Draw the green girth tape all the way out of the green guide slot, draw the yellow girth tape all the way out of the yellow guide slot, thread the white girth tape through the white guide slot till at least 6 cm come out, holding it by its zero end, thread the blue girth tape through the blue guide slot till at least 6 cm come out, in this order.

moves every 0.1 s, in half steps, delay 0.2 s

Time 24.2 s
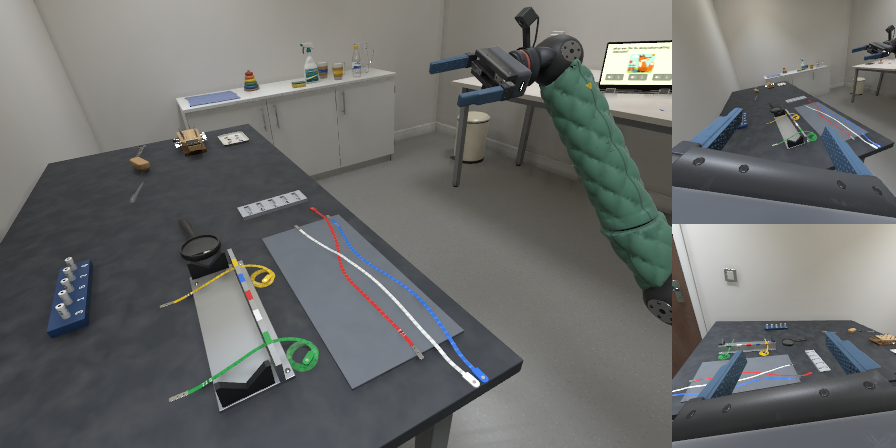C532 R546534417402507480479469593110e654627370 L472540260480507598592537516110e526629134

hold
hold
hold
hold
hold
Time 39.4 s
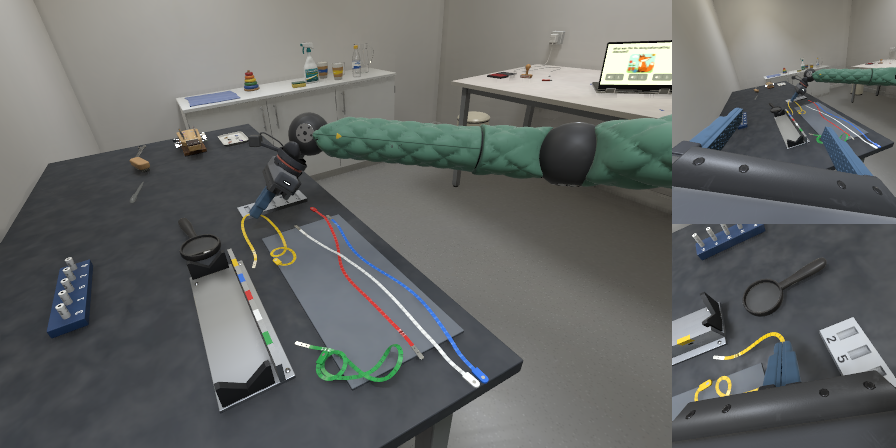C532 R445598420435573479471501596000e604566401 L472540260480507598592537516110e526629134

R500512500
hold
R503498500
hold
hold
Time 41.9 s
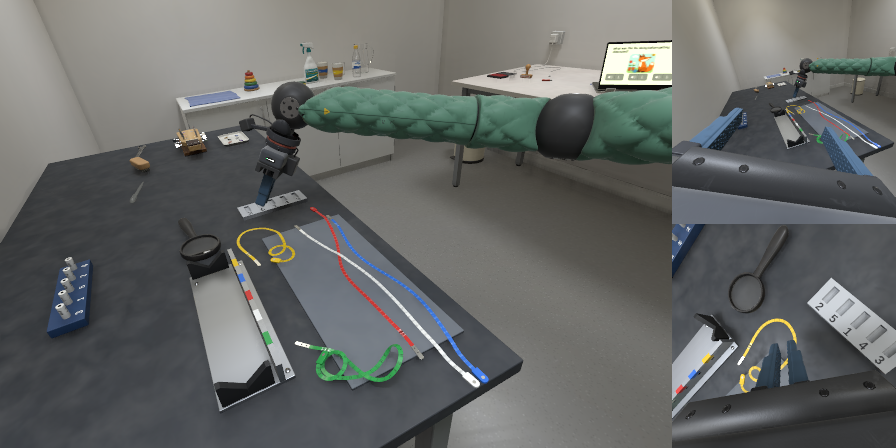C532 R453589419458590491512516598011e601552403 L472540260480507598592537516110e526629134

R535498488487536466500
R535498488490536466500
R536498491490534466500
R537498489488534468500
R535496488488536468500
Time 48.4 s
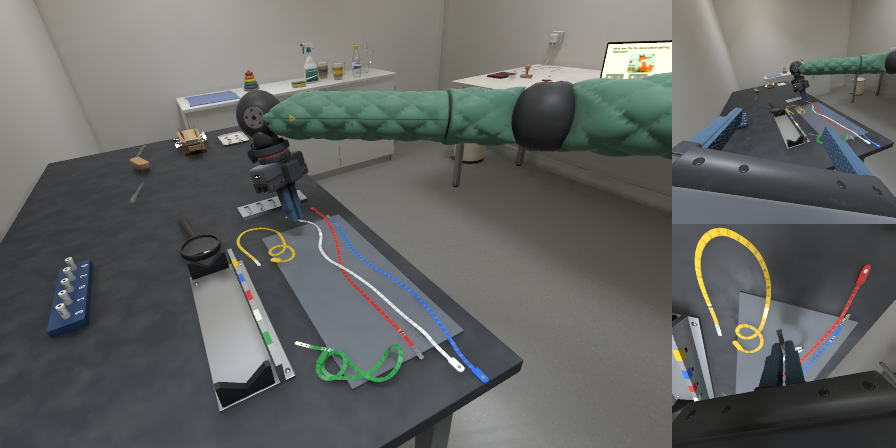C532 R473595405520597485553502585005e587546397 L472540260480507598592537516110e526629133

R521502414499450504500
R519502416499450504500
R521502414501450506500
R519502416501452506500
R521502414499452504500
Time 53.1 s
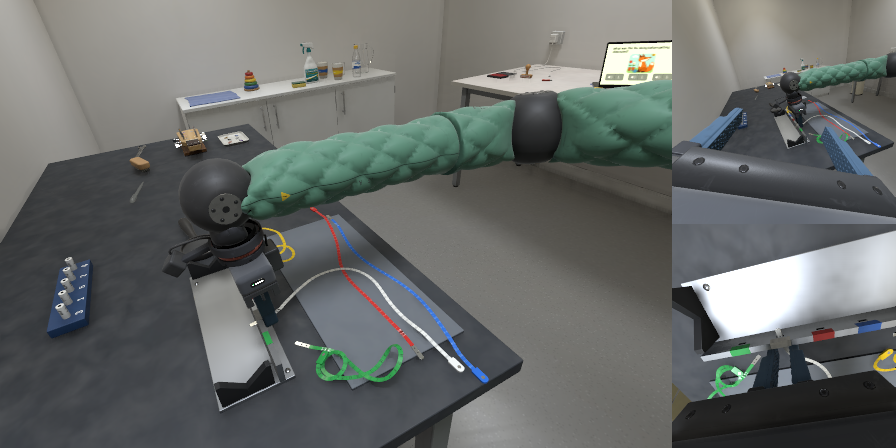C532 R467600345509599505453500588015e579548391 L472540260480507598592537516110e526629134

R497470498497504508500
R484480491497502505500
R471492485499500502500
R468500483
R473504486
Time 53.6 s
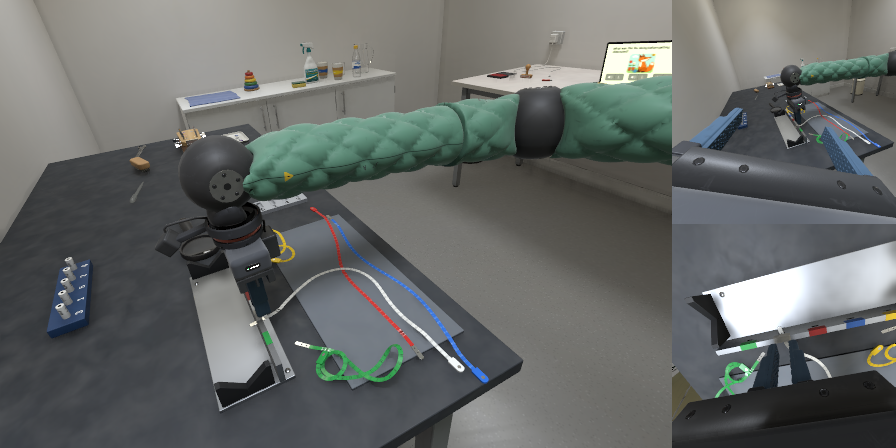C532 R464594344503600501455500589015e580546392 L472540260480507598592537516110e526629134

R487512494
R501520498
R506524502
R504522501
R502514501
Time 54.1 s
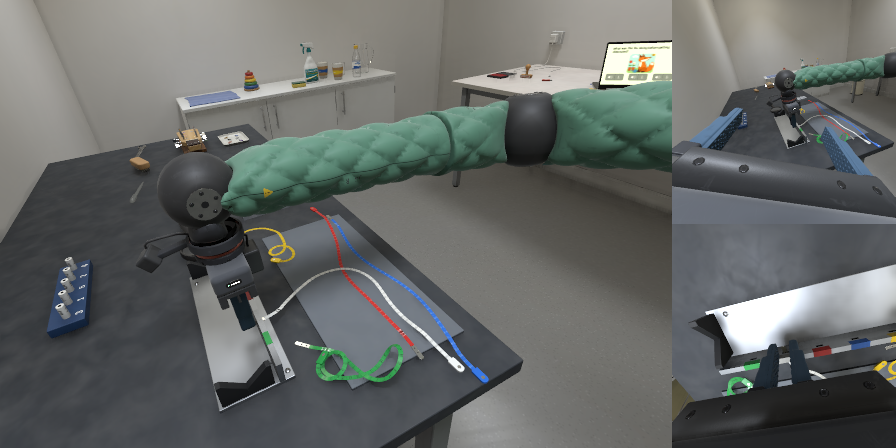C532 R459599342503600502455500589015e575547388 L472540260480507598592537516110e526629134

hold
hold
hold
R504496501500500500484
hold
hold
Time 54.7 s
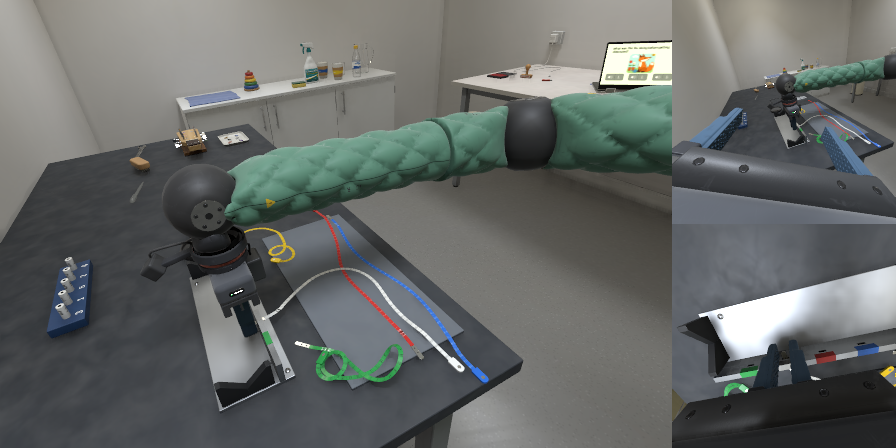C532 R459601342503600502455500589015e575549388 L472540260480507598592537516110e526629134

hold
hold
hold
R486496493
R468496483
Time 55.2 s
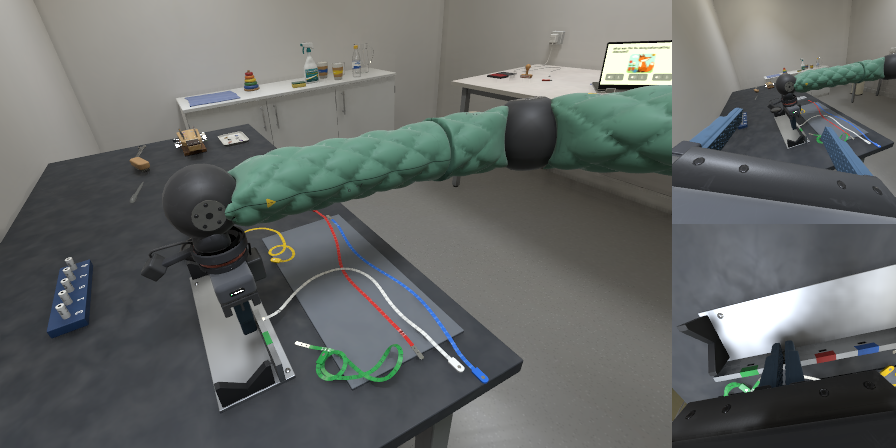C532 R459601342503600502455500589005e575549388 L472540260480507598592537516110e526629134

R458500476
R456502476
R457504478
R460506480
R464510482
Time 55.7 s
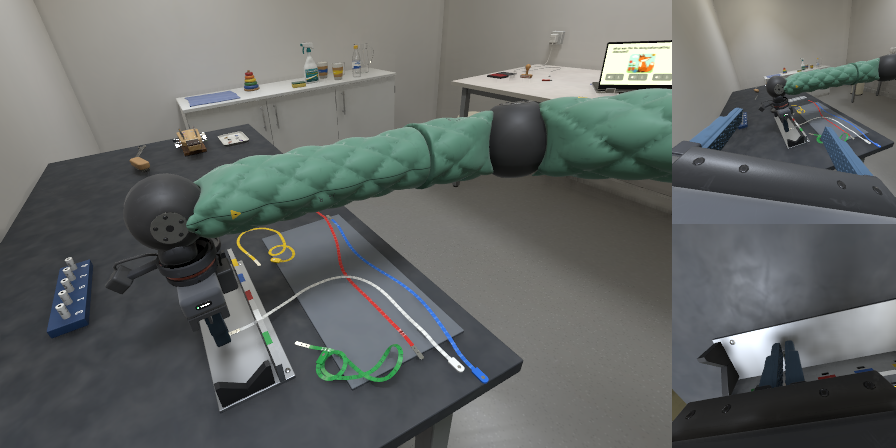C532 R449602337504600502455500589005e567548381 L471540260480507598592537516110e526629134

R468508483
R482504490
hold
hold
hold
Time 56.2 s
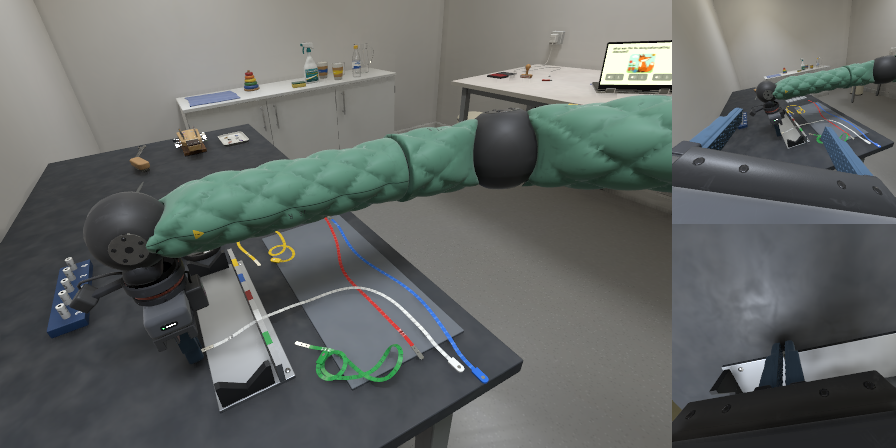C532 R441605333504600502455500589005e559548373 L472540260480507598592537516110e526629134

hold
R503498500499500502510
R503498500499500502505
hold
R503496500
hold
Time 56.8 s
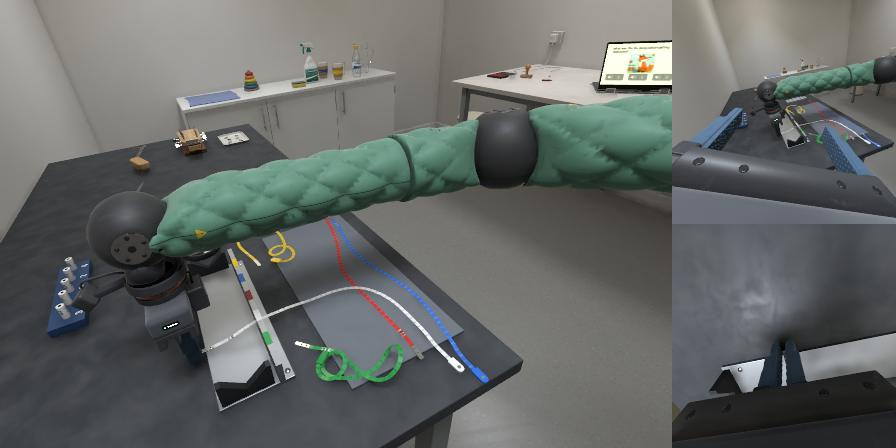C532 R441605333503600502455500589015e560549373 L472540260480507598592537516110e526629134

hold
R503494500
R503478500
R503456502
R511436512501506498500
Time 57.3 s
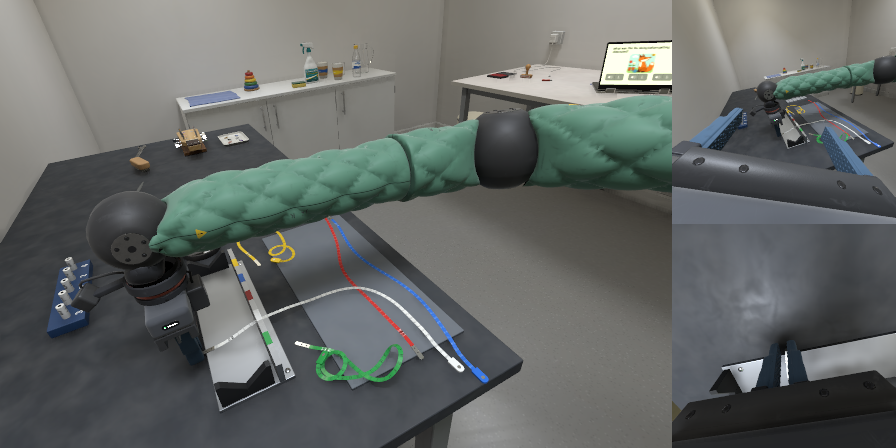C532 R441605332503600501455500589010e560549373 L472540260480507598592537516110e526629134

R519428525500512497500
R533446550498526496500
R549472573497540493500
R557492586497546491500
R558496589497548491500
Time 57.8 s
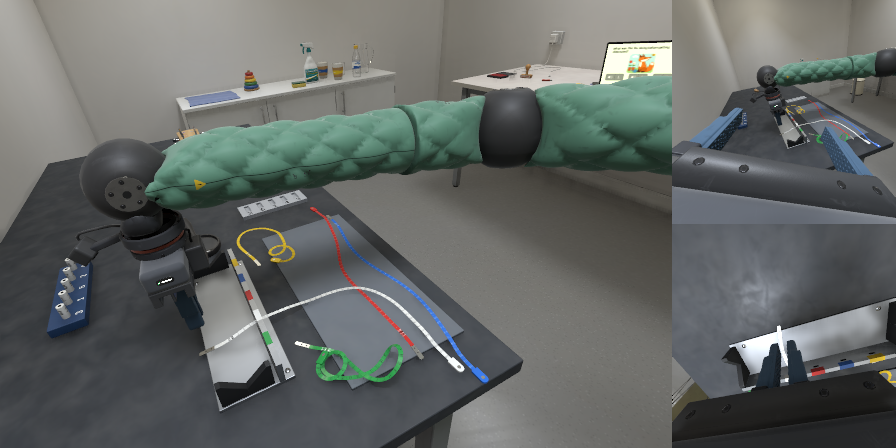C532 R445590339505600501465501594010e563542378 L472540260480507598592537516110e526629134

R557496586496548492500
R558496584497548493500
R559496587499546492500
R559496587497546491500
R557496586497546491500
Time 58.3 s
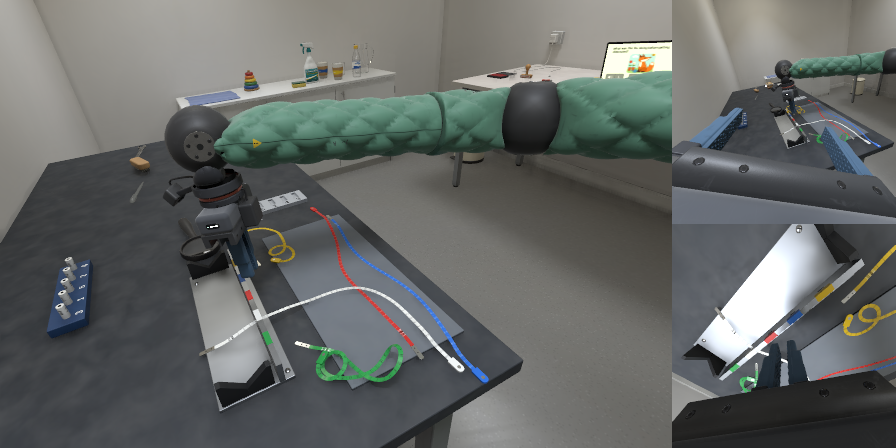C532 R460590362511599494509505599010e578543391 L472540260480507598592537516110e526629134

R557498586497546491500
R558496589497548491500
R557496586499548492500
R555496585497546493500
R555498585497546493500
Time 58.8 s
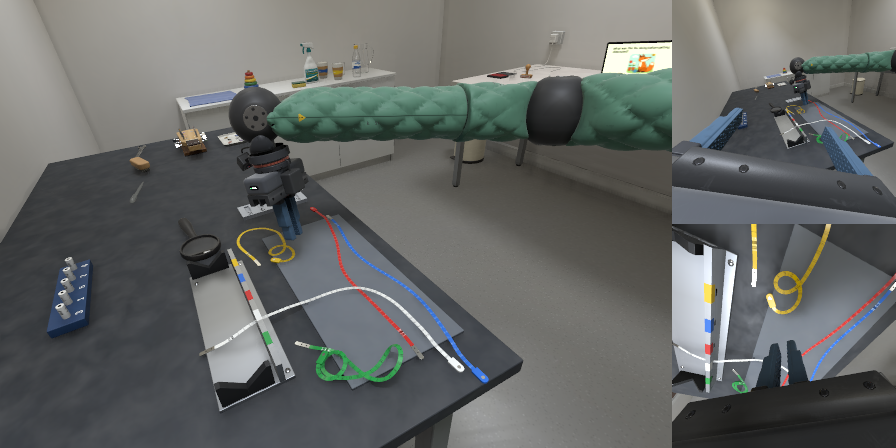C532 R475589387515598485552505585010e594544401 L472540260480507598592537516110e526629133

R557498586497546491500
R552498583497544491500
R544512567497536493500
R529530542500524497500
R515544520501512498500
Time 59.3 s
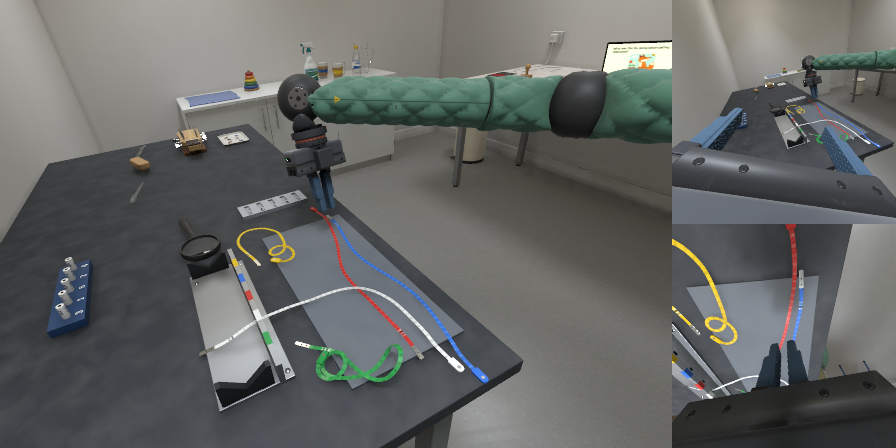C532 R490589410514596476584501554010e608545408 L472540260480507598592537516110e526629133

R507550507
R503538500
R501522498
R501510498
hold
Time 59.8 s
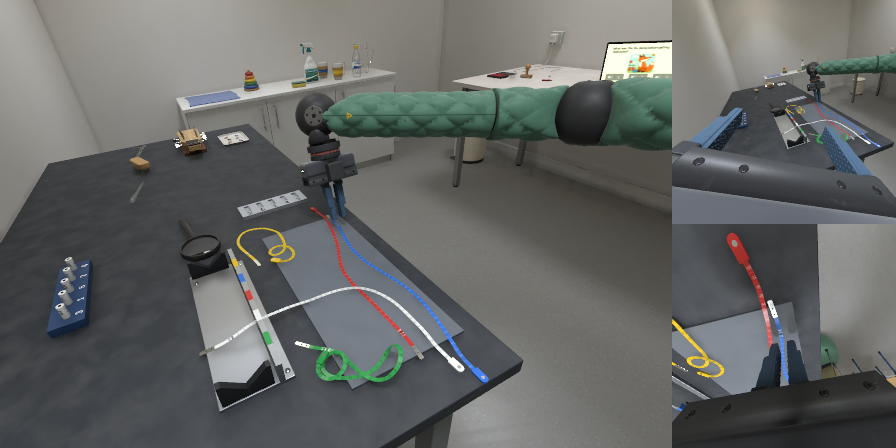C532 R494601416513596474590500544010e612549409 L472540260480507598592537516110e526629133

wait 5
R501496498
hold
hold
R501504496500500500497
R501512496
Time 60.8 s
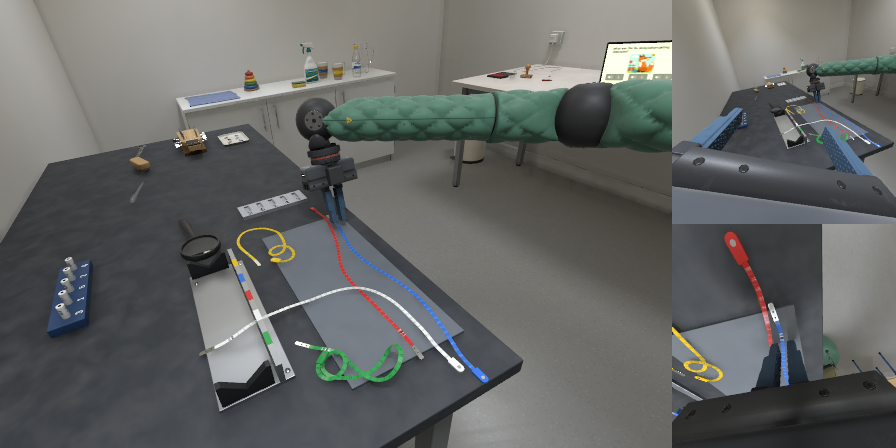C532 R494602416513596474590500544010e612550409 L472540260480507598592537516110e526629133

R501512498
R500508500
R496502509500498500500
R491500520500496500500
R489500526500496500500
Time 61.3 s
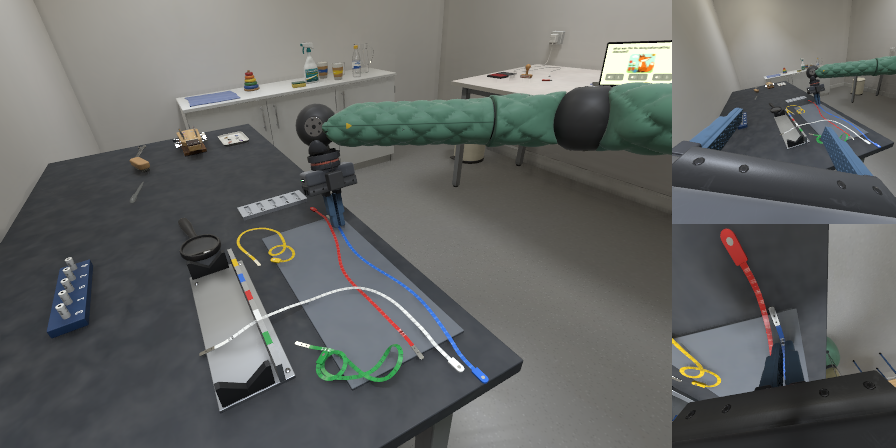C532 R493605416513596474589500545005e611551408 L472540260480507598592537516110e526629133

R489500529500496500500
R492500526
R496500524
R497500525
R498502523
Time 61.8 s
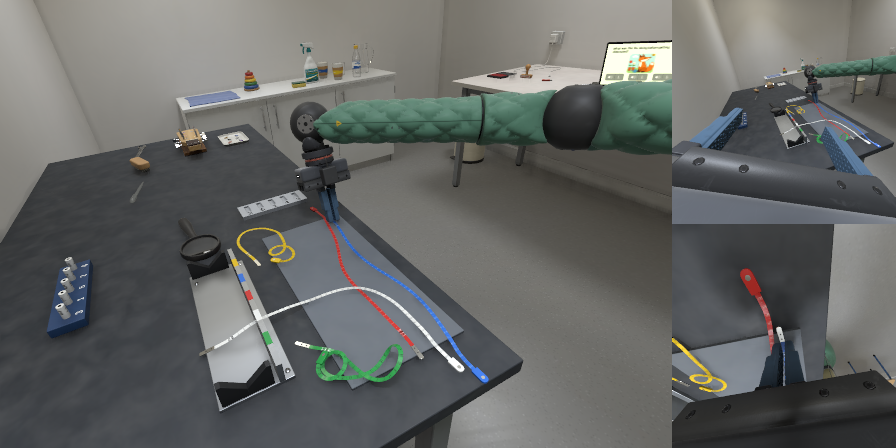C532 R490605423515595473588500548005e606550406 L472540260480507598592537516110e526629133

R497504522
R496506519
R496504512
hold
R503500500
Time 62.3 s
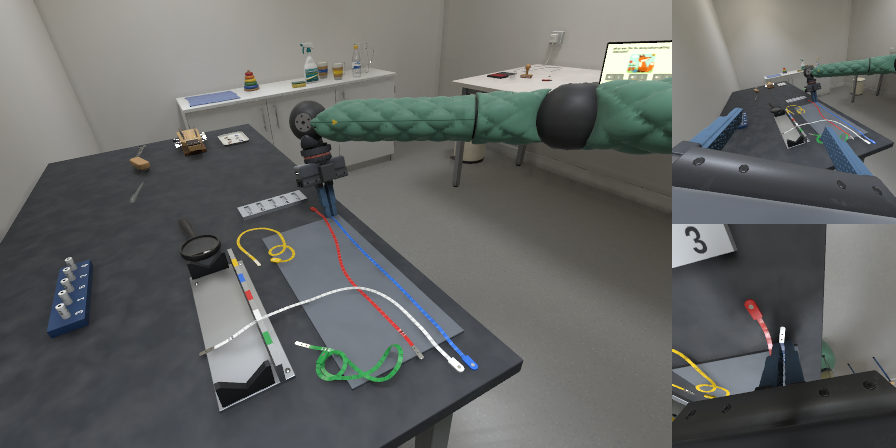C532 R489606429514595474588500548005e602549405 L472540260480507598592537516110e526629133

hold
R503500500502500501507
hold
hold
hold
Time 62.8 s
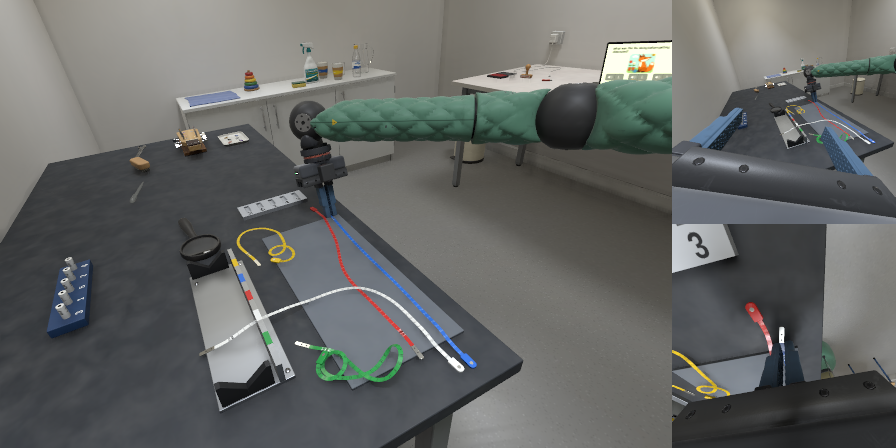C532 R489606429514596474588500548012e602549405 L472540260480507598592537516110e526629133

hold
R501500498500504500500
R498500499500510500500
R498500499500518500500
R498500499502524501500
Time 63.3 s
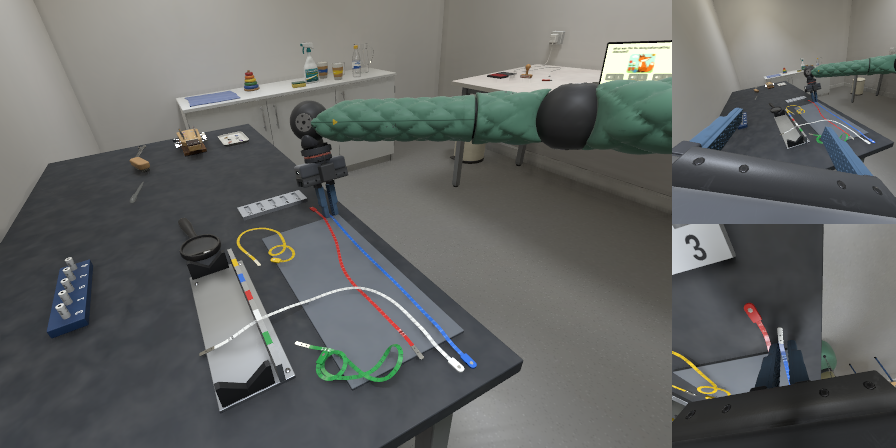C532 R489606429514595473589500546012e603549405 L472540260480507598592537516110e526629133

R498500499502522501500
R500500497500518500500
R500500497500512500500
hold
hold
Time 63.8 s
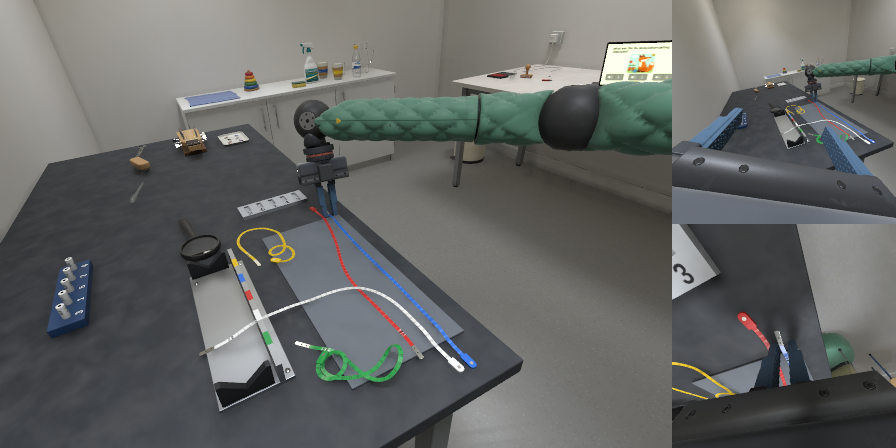C532 R488606430509596472596499529013e604550406 L472540260480507598592537516110e526629133

R501498496499500502487
hold
hold
hold
hold
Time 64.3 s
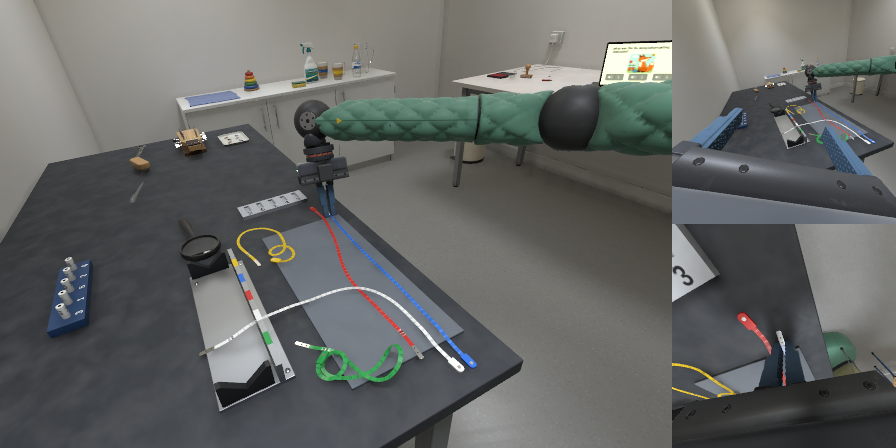C532 R488606430509595472596500528005e604550406 L472540260480507598592537516110e526629133

hold
R501482496502496501500
R501464496502490501500
R504450498500478503500
R503446495500464503500
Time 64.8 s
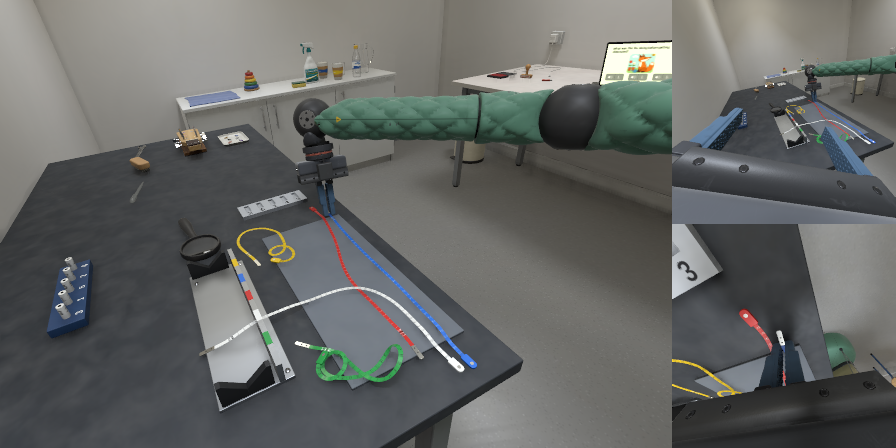C532 R488604429509596472595500530005e604549406 L472540260480507598592537516110e526629133

R498458479500454503500
R490474462502452504500
R486488446502450504500
R485496438502448504500
R484502435502450504500
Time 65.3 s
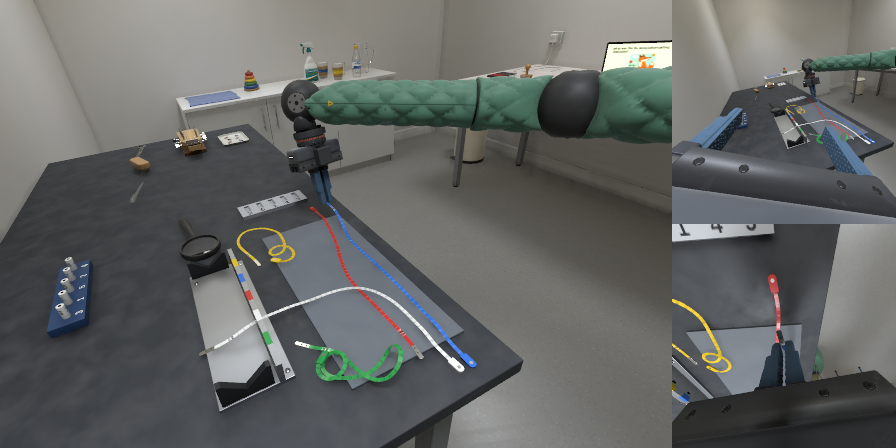C532 R487594424515596478577502564005e602544406 L472540260480507598592537516110e526629133

R483500437501450506500
R485500438499450504500
R485500438500450503500
R483502437502450504500
R481500436501450506500
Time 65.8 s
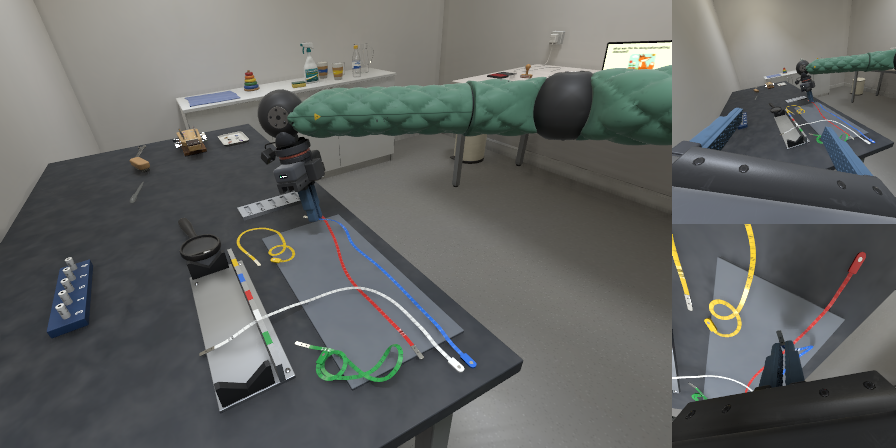C532 R482595406520597488538503592005e598544404 L472540260480507598592537516110e526629133

R482500439501450506500e471510482
R482500439501450506500
R481502436502450504500
R480500437502450504500
R481500443501452506500
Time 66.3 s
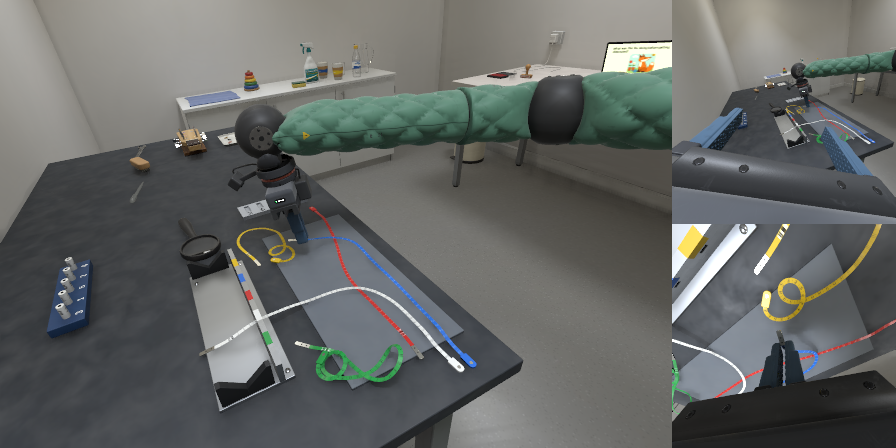C532 R476596389518598500491502600005e593544401 L472540260480507598592537516110e526629134

R481502450499458504500
R475506458500472503500
R468510468502488501500
R466512476500496500500
R466512479
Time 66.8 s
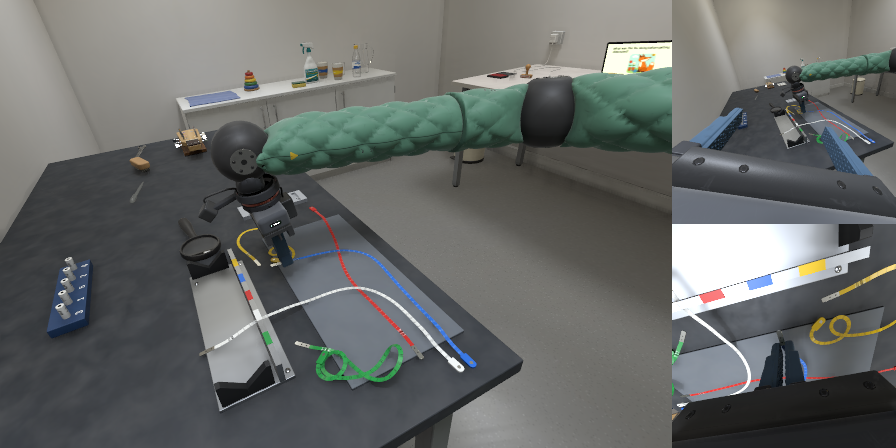C532 R469598375514599507456500590005e587544398 L472540260480507598592537516110e526629134

R474506485
R484500491
hold
R501498498
hold
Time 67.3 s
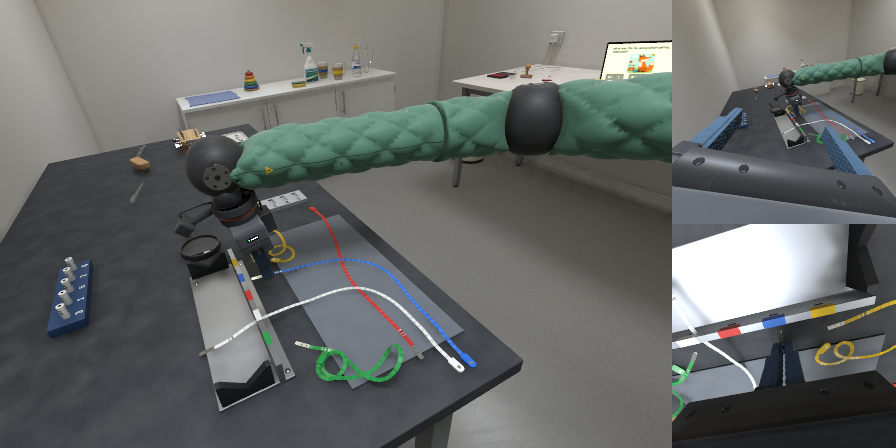C532 R462600371514599507455500589005e579544392 L472540260480507598592537516110e526629134

hold
hold
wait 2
R503496502
R505496503
hold
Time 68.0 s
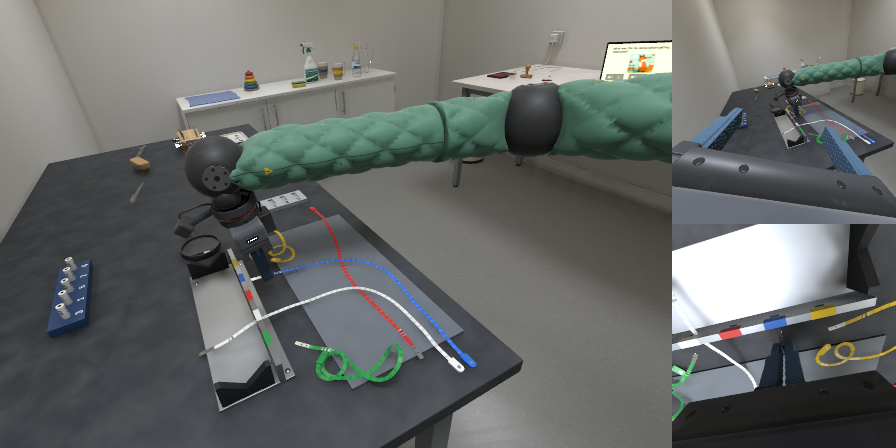C532 R462601371514599507455500589005e578544392 L472540260480507598592537516110e526629134

R503498500
hold
hold
R498498499
R493498495
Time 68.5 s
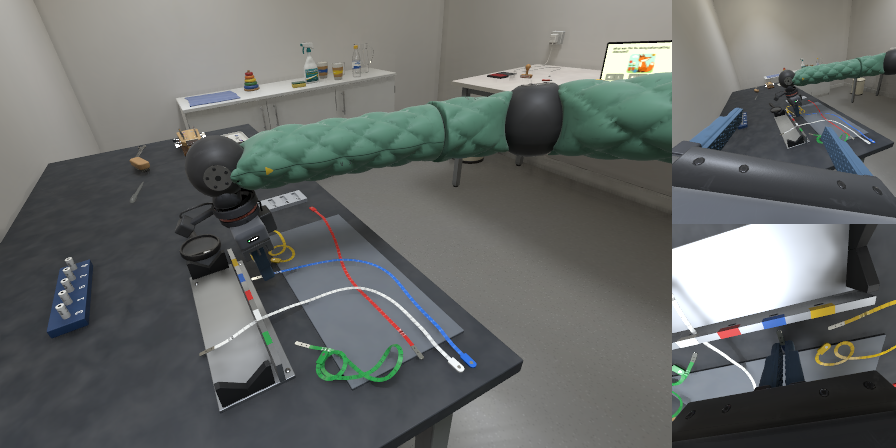C532 R462601371514599507455500589005e579544392 L472540260480507598592537516110e526629134

R490498493
R490498493
R489498492500500503500
R487498491499500504500
R485496490497500505500
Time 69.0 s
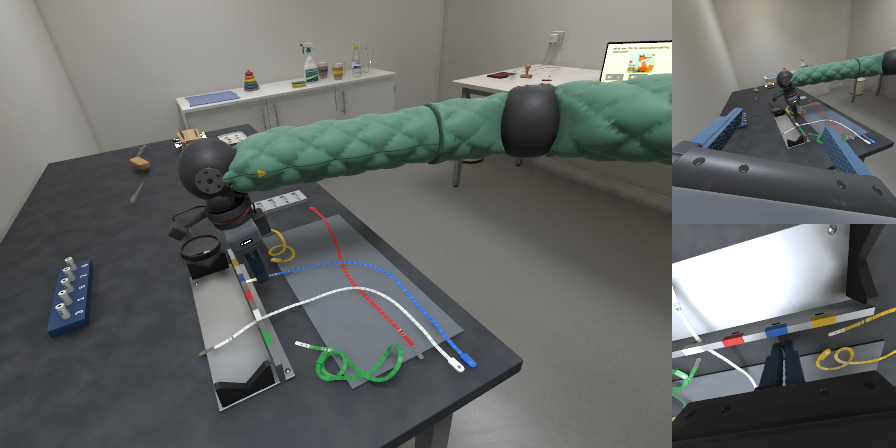C532 R459601370514599507455500589005e576544390 L472540260480507598592537516110e526629134

R486496493495500507500
R492496497498500506500
hold
R503496500499500502500
hold
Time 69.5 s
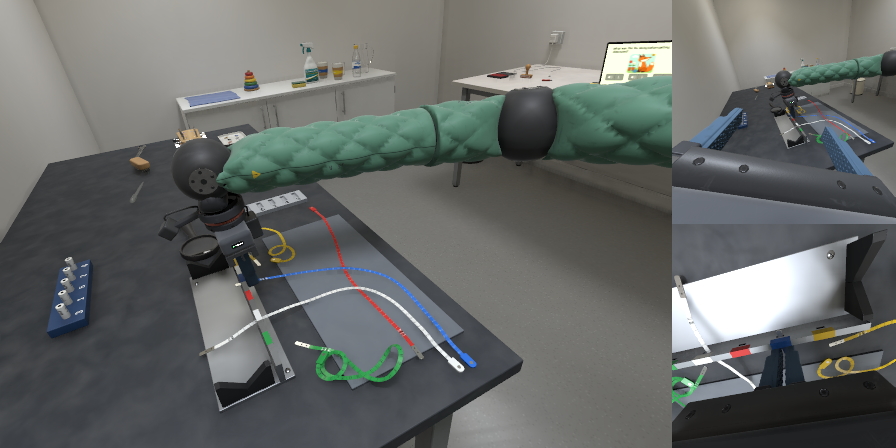C532 R455601368510599505455500589005e575545389 L472540260480507598592537516110e526629134

R503496500500500500510
hold
hold
hold
hold
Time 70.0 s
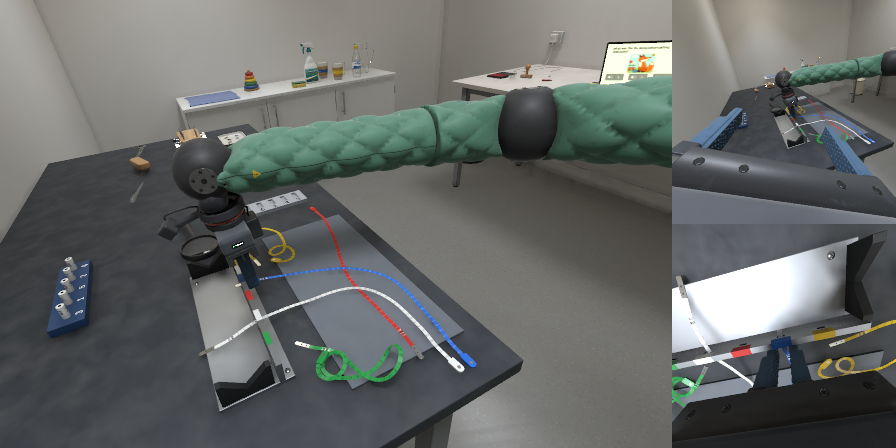C532 R455601367509599505455500589015e575545389 L472540260480507598592537516110e526629134

R503486502498500503500
R502474501497500508500
R501466498496500509500
R496470495494500508500
R484482491
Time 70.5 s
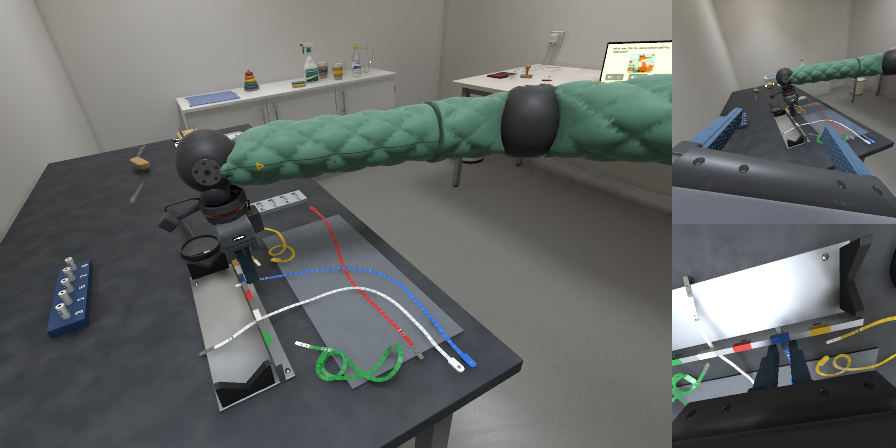C532 R455597368506600504455500589015e576544390 L472540260480507598592537516110e526629134

R473492486
R469500481
R474506485
R489512492
R500520500
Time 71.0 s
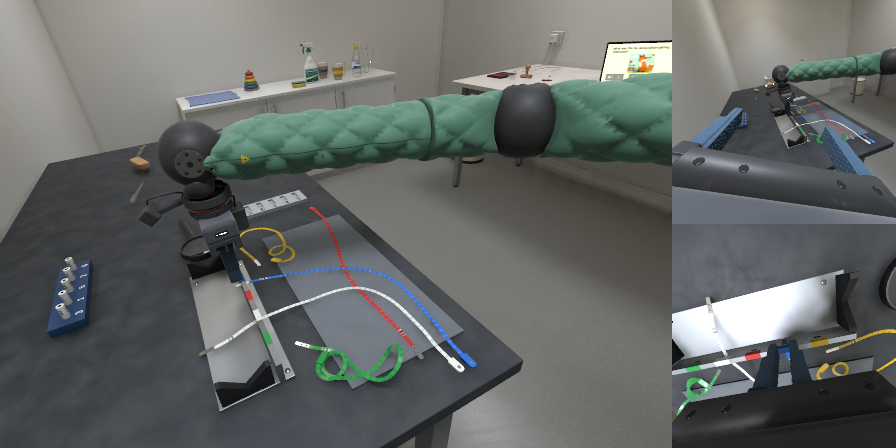C532 R449595364504600501455501589015e573543387 L471540260480507598592537516110e526629134

R505524503
R504522501
R503512500
hold
hold
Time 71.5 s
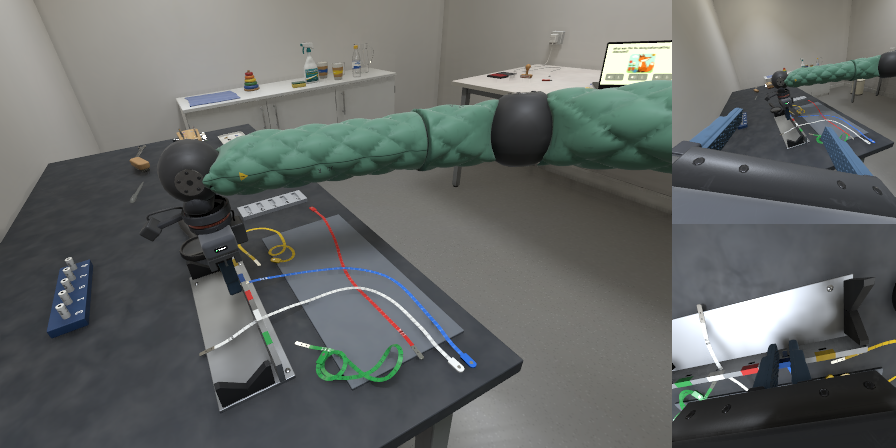C532 R448601364504600501455500589015e571546386 L472540260480507598592537516110e526629134

hold
R503496500502500501484
hold
hold
hold
hold
